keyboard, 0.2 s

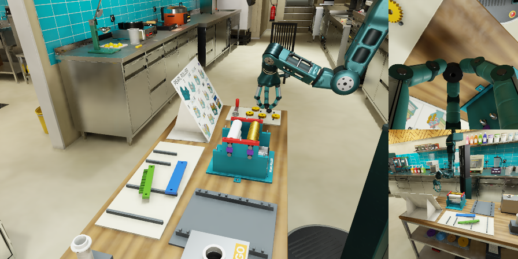R 301 472 1108, 2 100 -1, -15 -1 -99, 22, tips 0 -19 152, 16 9 152, -18 10 151. Base. Camera 603, -1 47 88, 100 3 0

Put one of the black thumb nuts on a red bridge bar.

> a30 r22 s37 q13 x15
